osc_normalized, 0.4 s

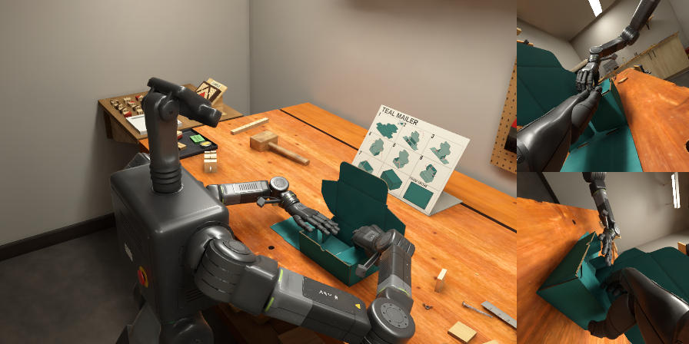R 555 -72 69, 45 26 -85, -6 96 26, 62, tips 15 8 125, 22 85 126, 4 86 125, -12 86 122, -27 88 109. L 497 116 14, -3 -56 -83, -17 82 -55, 29, tips 54 -104 74, 27 -144 97, 4 -154 102, -18 -145 97, -40 -123 86. Base. Camera -318 -867 934, 47 75 -46, 85 -53 0

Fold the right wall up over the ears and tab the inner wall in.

[0.040, 0.029, -0.037, -0.125, -0.112, 0.010, 0.01, 0.000, 0.046, -0.003, -0.006, 0.005, -0.001, 0.000, -0.042, -0.001, 0.000, -0.066, -0.001, 0.000, -0.059, 0.001, 0.000, 0.000, 0.018, -0.006, 0.103, 0.003, 0.37, 0.000, 0.000, 0.000, 0.000, 0.000, 0.000, 0.000, 0.000, 0.000, 0.000, 0.000, 0.000, 0.003, 0.003, -0.012, 0.000, 0.000, 0.000]
